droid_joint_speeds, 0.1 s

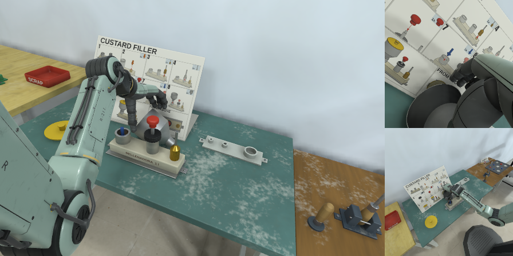R joints -22 8 109 -23 -76 19, 622 137 110, 15 -13 -98, 99 -5 15, 115, tips 19 -15 146, 27 128 148, 5 129 149, -16 129 144. Torso joints 662. Camera 56 -210 545, 78 23 -58, 36 -93 11

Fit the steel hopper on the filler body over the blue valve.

[0.03, -0.04, -0.18, 0.00, 0.22, 0.06, 0.00, 0.000, 0.000, 0.000, 0.000, 0.000, 0.000, 0.000, 0.000, 0.000, 0.000, 0.000, 0.000, 0.000]
